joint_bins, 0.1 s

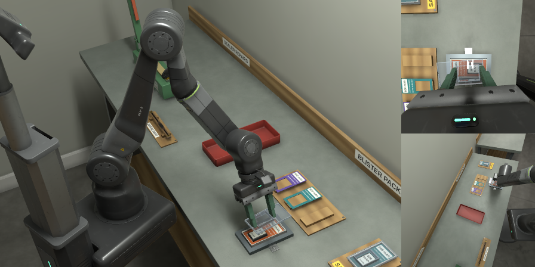R joints 51 35 114 -39 26 92, 243 -400 71, -10 -31 -94, -95 30 -1, 53. Torso joints 492. Camera -612 -1081 1202, 55 58 -60, 67 -74 -9

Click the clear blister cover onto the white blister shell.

130 130 132 115 125 144 117 128
